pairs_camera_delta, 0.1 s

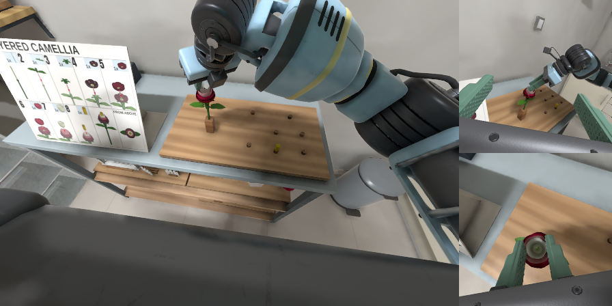R -66 -182 398, -29 0 96, 88 -41 26, 27. L -331 -153 191, 84 -41 34, 54 67 -51, 110. Base. Camera 447, 0 -53 -85

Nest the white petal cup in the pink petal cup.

R: position x=+0 y=-1 z=+1 grip=+13 | L: position x=+0 y=+0 z=+0
